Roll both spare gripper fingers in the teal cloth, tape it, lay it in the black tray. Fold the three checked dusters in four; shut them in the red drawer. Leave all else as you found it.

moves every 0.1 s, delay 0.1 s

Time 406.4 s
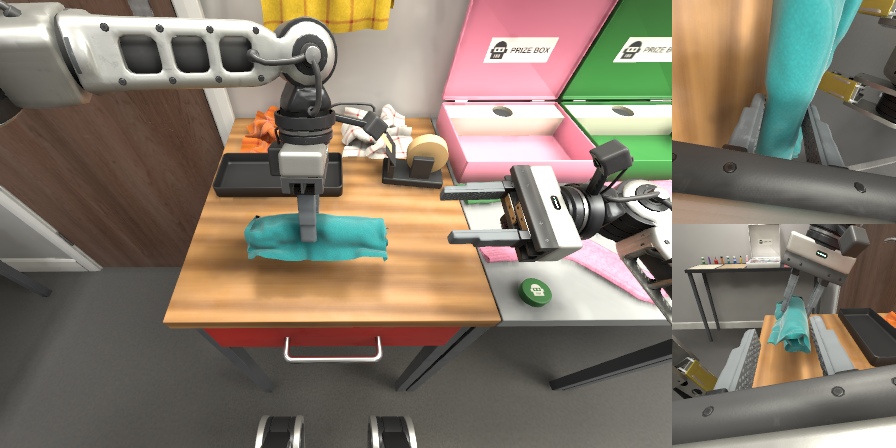C552 R533569310400503500499476597050e607580241 L490584314500593464496464407036e424524306 E500552

R497494503517500501500 L500495501496499500500
R497495504517500501500 L500495501496499500500
R497495504517499501500 L500495501497499501500
R497495503517499500500 L500494501497499501500
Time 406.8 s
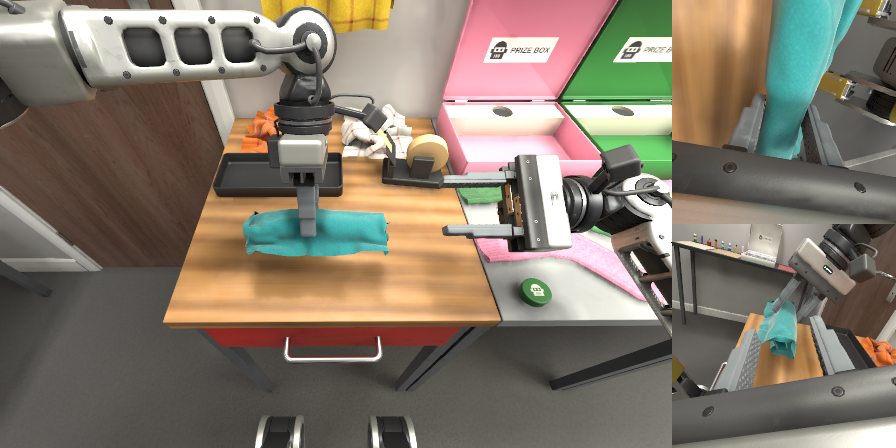C552 R531567311400502500499452588050e603583243 L490582314500591459498459409036e424524306 E500552

R498495503517500500500 L500494501497499500500
R497495503517500501500 L500495502497499500500
R497495503517500501500 L500495502496499500500
R497495504517500500500 L500495501496500500500
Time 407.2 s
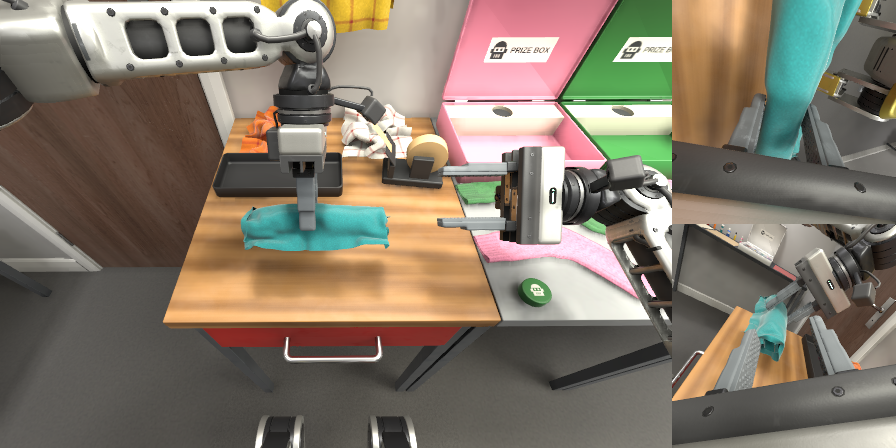C552 R530564313400501500499431572050e600585245 L490580315500589455499455411036e426524307 E500552

R497495504517499501500 L500494501497500500500
R497495503516499501500 L500495501497499500500
R498497502510500500500 L500497501
hold
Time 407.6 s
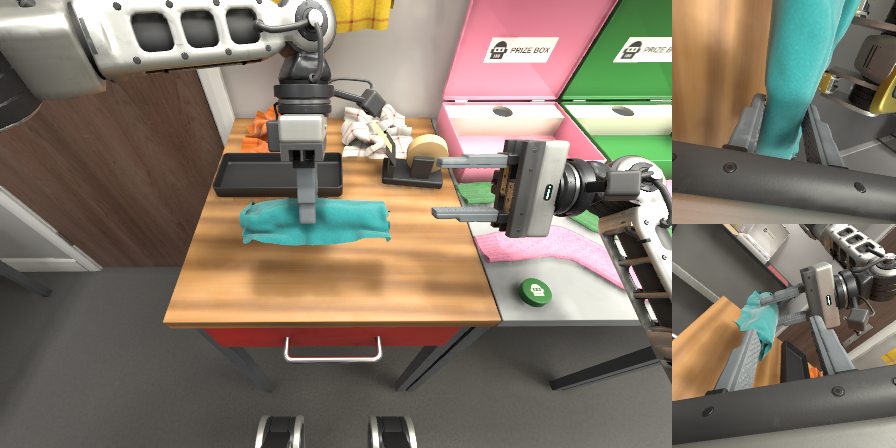C552 R529562314400500499500415553050e597587248 L490577316500587451500451413036e427524307 E500552

hold
hold
hold
R491501498
R481501497
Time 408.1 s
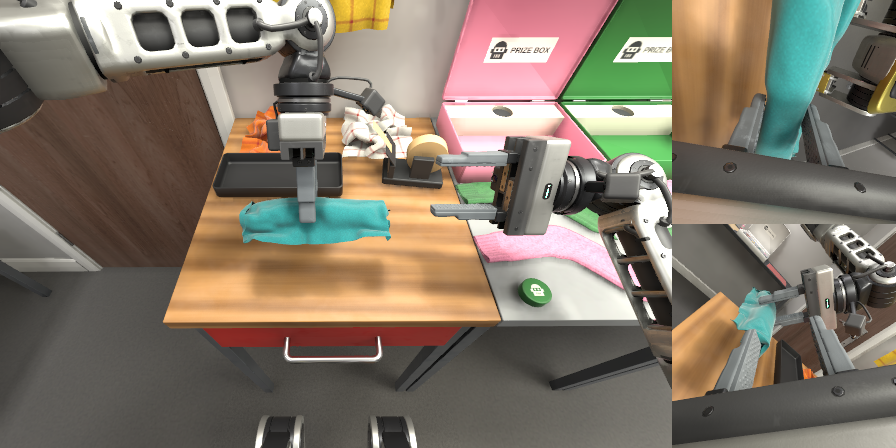C552 R529562314400500500499413550050e597587248 L490577316501587450500450413036e427524307 E500552

R477502496 L500499500
R478501496
R478502497500500501500
R478501497
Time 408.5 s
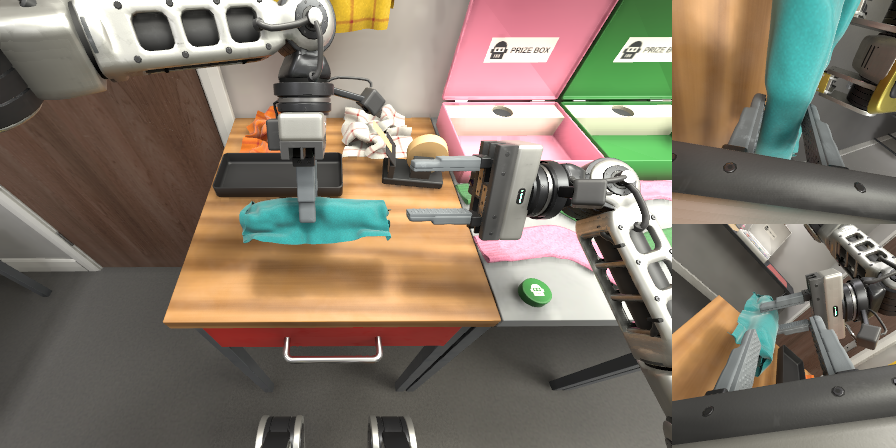C552 R520563313400500500499414550050e594589249 L490577316501587450500450413036e427524307 E500552

R480501498
R482501499
R482501500
R482500500
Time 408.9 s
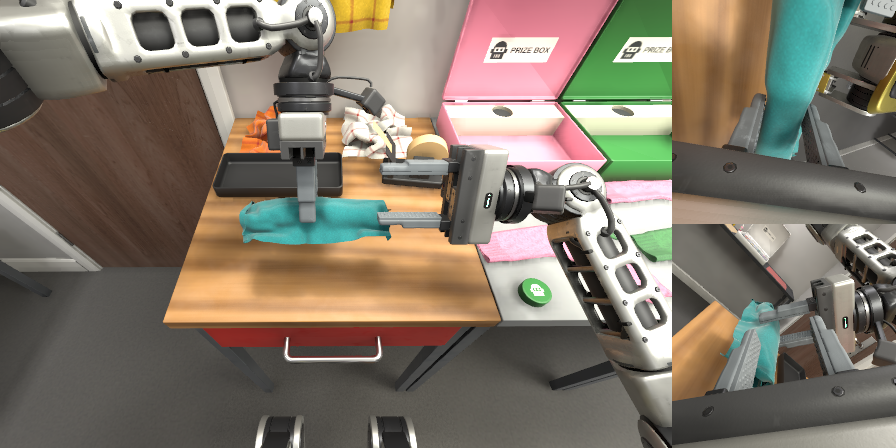C552 R511563312400500499500413550050e590591250 L490577316500587450500450413036e427524307 E500552

R482500500
R483501499
R484501499
R486502499
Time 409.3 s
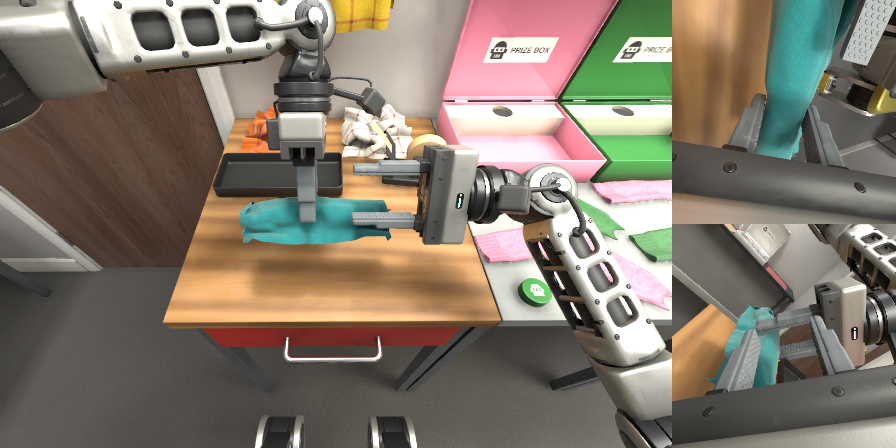C552 R503563312400499499500413550050e586592252 L490577316500587450500450413036e427524307 E500552

R491504499
R495507498
R498508498
R500508497
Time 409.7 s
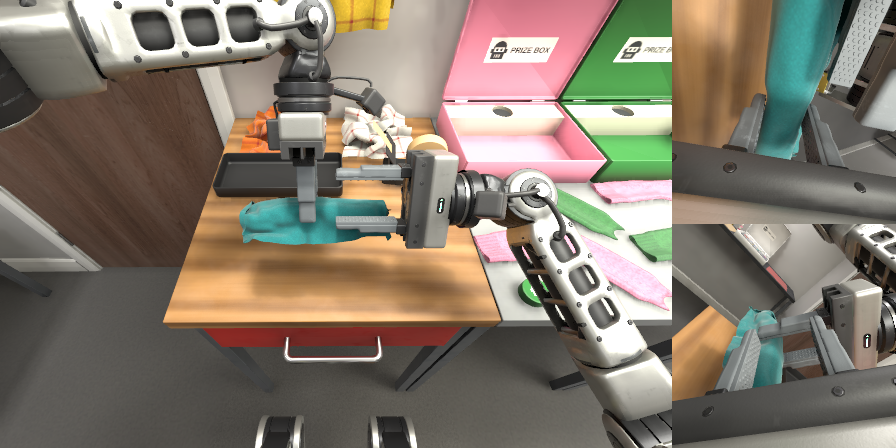C552 R499565311400500499500413550050e584593252 L490577316501587450500450413036e427524307 E500552

R500508498
R500508499
R500507501
R500505503
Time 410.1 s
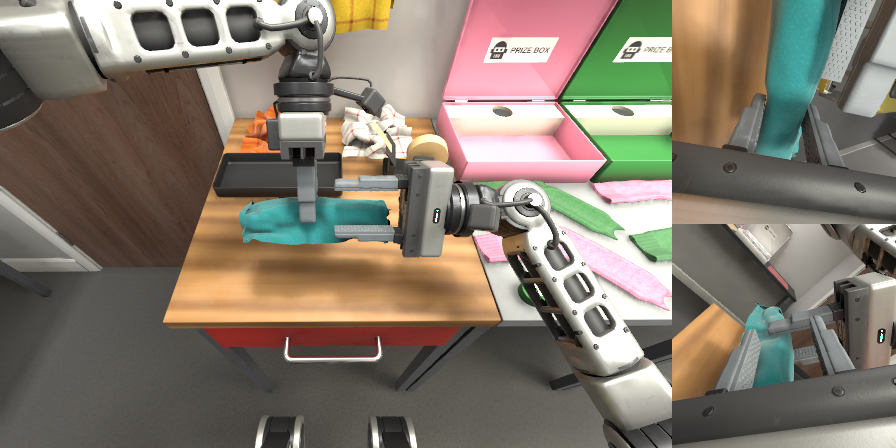C552 R498569311400499500500413550050e583594250 L490577316501587450500450413036e427524307 E500552

R500504505
R500504506
R500504507
R500503507
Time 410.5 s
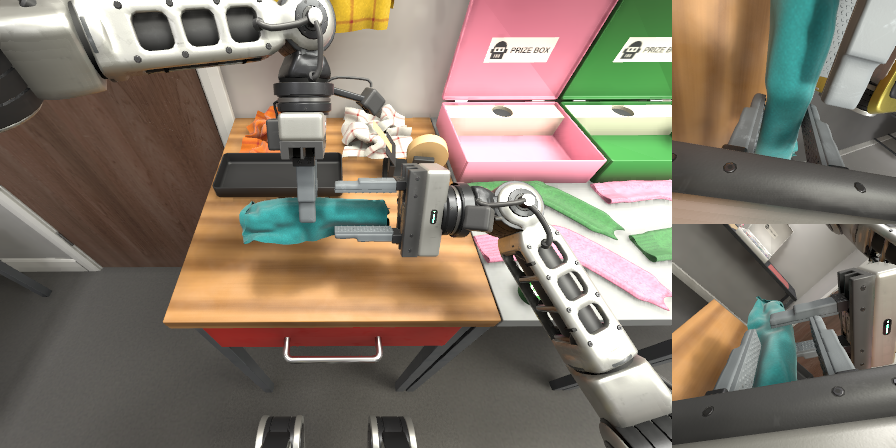C552 R498571312400499499500414550050e583594251 L490577316501587450500450413036e427524307 E500552

R500503506
R500503506
R500503506
R500504507
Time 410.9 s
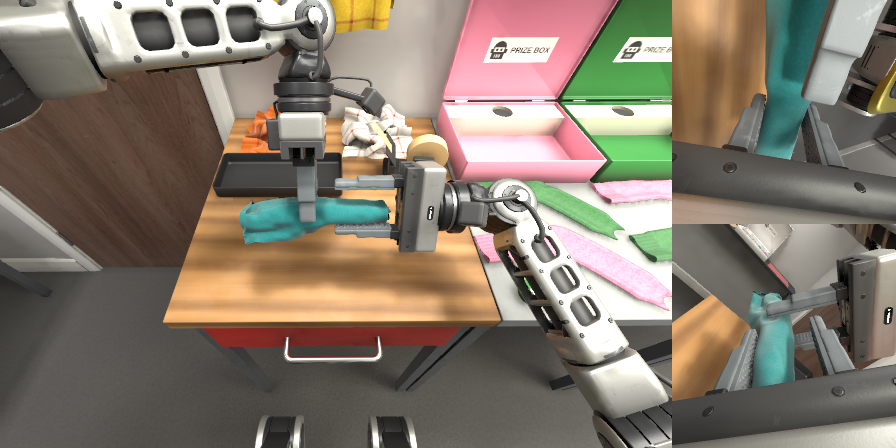C552 R498572315400499499500413550050e582594253 L490577316501587450500450413036e427524307 E500552

R500504507
R500503506
hold
hold
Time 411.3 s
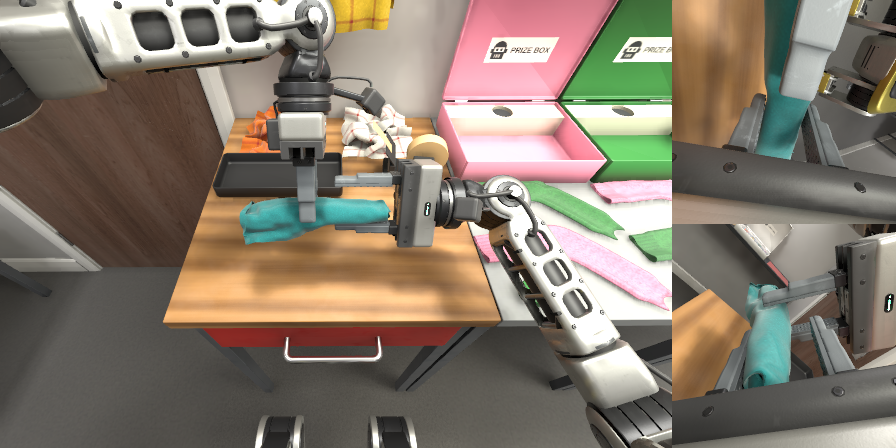C552 R498574318400500499500413550050e581594255 L490577316501587450500450413036e427524307 E500552

R500500500
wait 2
R500502500
R500503499
R500504498500500499500
R500504499
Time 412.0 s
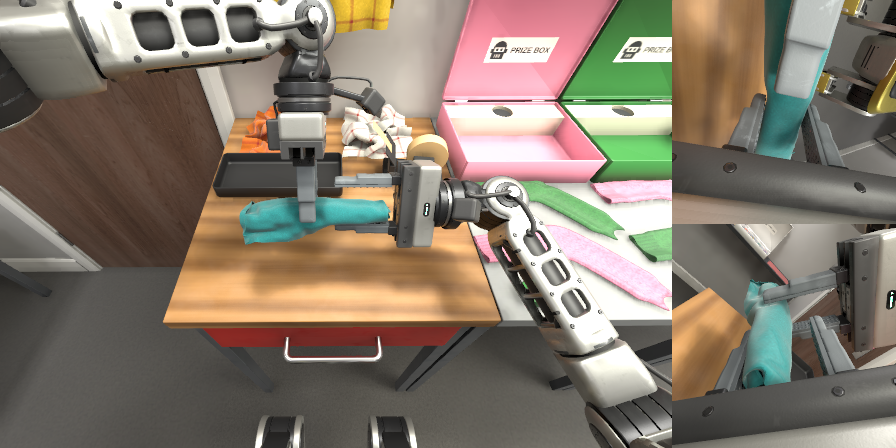C552 R498574318400500499500414550050e581594254 L490577316501587450500450413036e427524307 E500552

hold
hold
hold
R500501498500500500480
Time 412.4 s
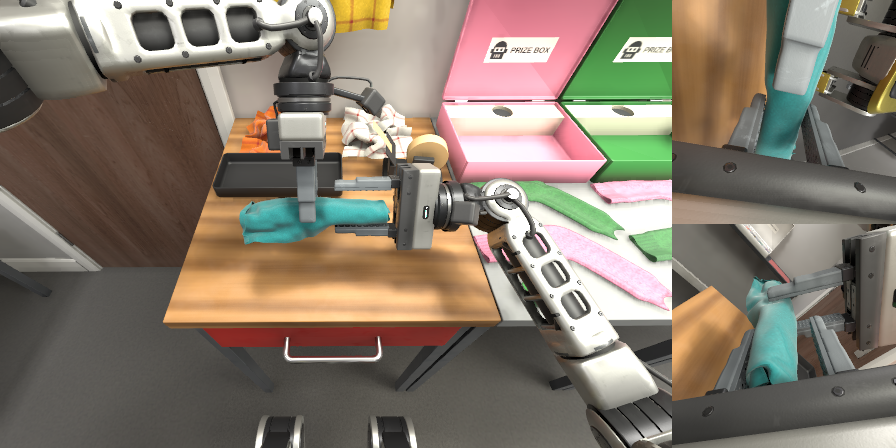C552 R498576318400500499499413550050e581594254 L490577316501587450500450413036e427524307 E500552

R500502497
R500502498
R500501499501500501500
hold
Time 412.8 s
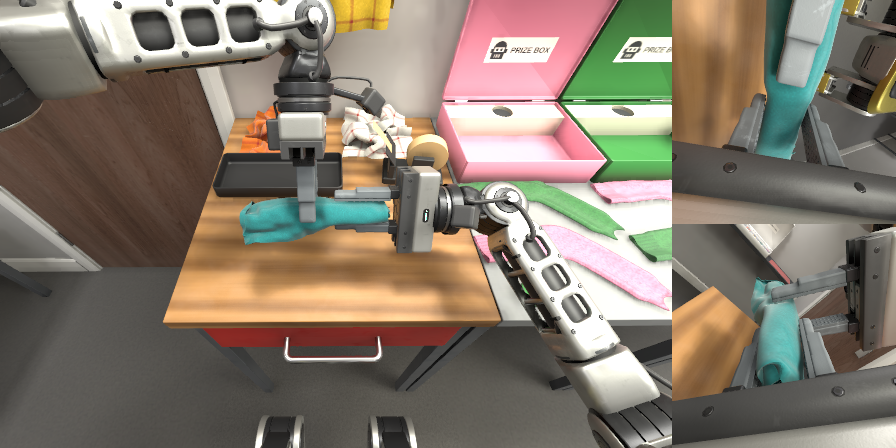C552 R498576317400500500500413550030e581594253 L490577316501587450500450413036e427524307 E500552

hold
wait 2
R500500500500500500490
R500500500500500500490
R500500500500500500490
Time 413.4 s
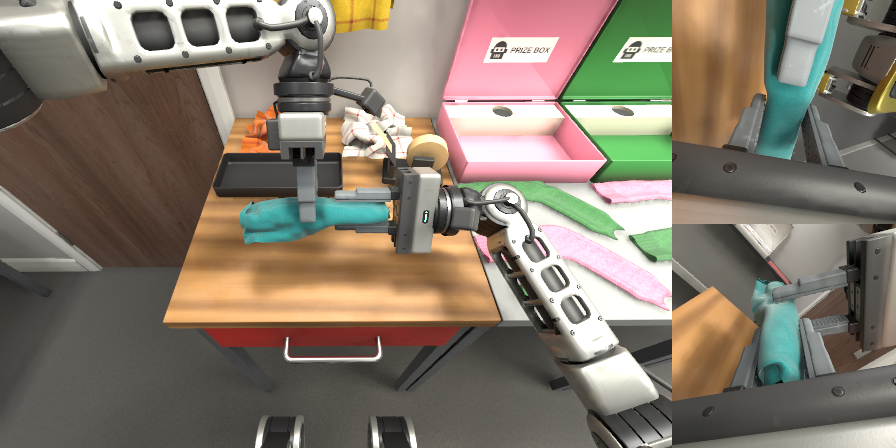C552 R498576317400499500500413549022e581594253 L490577316501587450500450413036e427524307 E500552

R500500500500500500490
R500500500500500500490
R500500500500500500490
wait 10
L500500500500500500518
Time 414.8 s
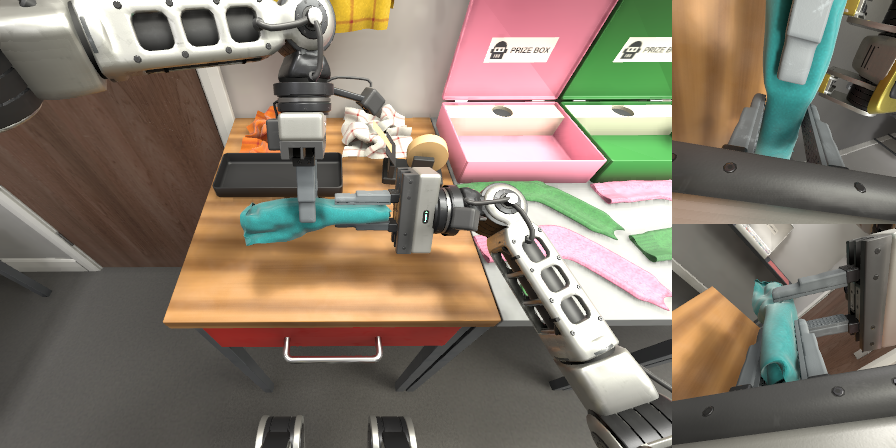C552 R498576317400499500500413549022e581594253 L490577316501587450501450413036e427524307 E500552

hold
hold
hold
hold
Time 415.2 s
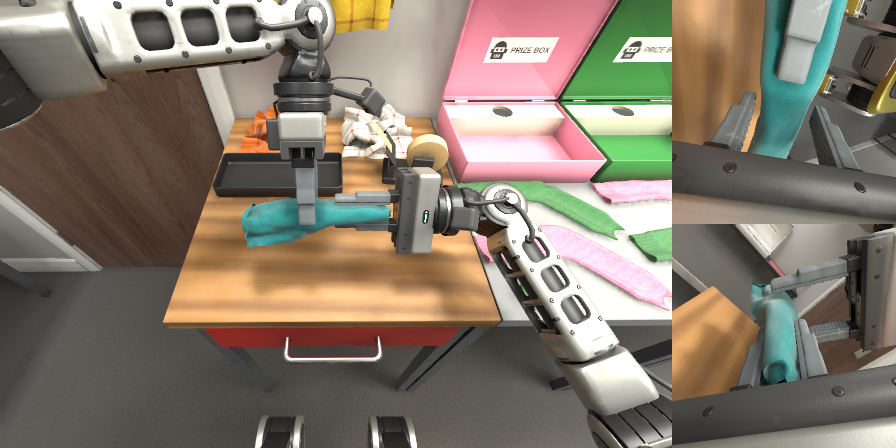C552 R498576317400500500500413550022e581594253 L490577316501587450501450413054e427524307 E500552

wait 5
L499495503
L498490506
L498487507
L498487507499501501500
